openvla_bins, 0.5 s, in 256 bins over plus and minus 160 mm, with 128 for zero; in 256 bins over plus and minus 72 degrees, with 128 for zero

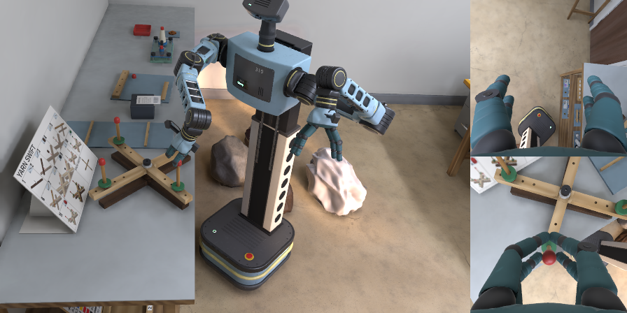R -215 5 1545, -44 57 69, 45 -52 72, 0, tips 19 -5 130, 19 8 131, -19 19 131, -19 -17 131. L 239 -10 1282, -16 97 16, -96 -11 -24, 112, tips 19 66 131, 19 -66 131, -19 -66 131, -19 66 131. Base. Camera 1196, 7 -79 -61

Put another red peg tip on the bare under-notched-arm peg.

127 128 128 128 128 128 0 128 128 128 128 128 128 128 128 128 128 128 128 128 128 128 128 128 128 255 128 128 128 128 128 128 128 128 128 128 128 128 128 128 128
